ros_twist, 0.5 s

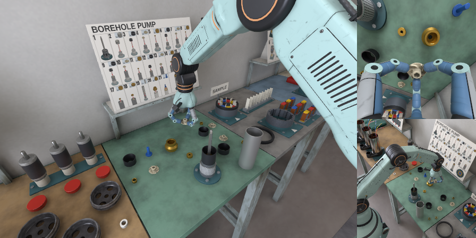R 568 -52 920, 1 0 -100, 100 3 1, 33, tips 0 -25 132, 22 12 132, -21 12 132. Base. Camera 75 308 1336, 70 -46 -55, -57 -82 -3

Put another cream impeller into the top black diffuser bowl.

twist: {linear: {x: -0.165, y: 0.029, z: 0.144}, angular: {x: 0.00, y: 0.00, z: -0.05}}
gripper: {position: 0.018}
thumb: {thumb_x: 0.000, thumb_y: 0.000, thumb_z: 0.000}
index: {index_x: 0.000, index_y: 0.000, index_z: 0.000}
middle: {middle_x: 0.000, middle_y: 0.000, middle_z: 0.000}
cmd_vel: {linear: {x: 0.000, y: 0.000}, angular: {z: 0.000}}
